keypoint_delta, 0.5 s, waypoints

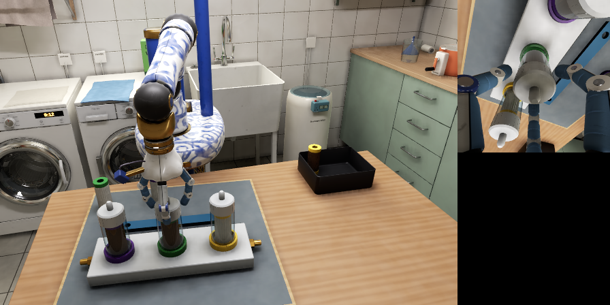R -149 478 639, 0 100 0, -11 0 99, 67, tips 0 -42 147, 36 21 146, -36 21 147. Base. Camera 1507, -1 47 88, 100 2 0

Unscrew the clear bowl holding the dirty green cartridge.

R500503500499501516502500484t500510500i492495500m507495500 B500500500
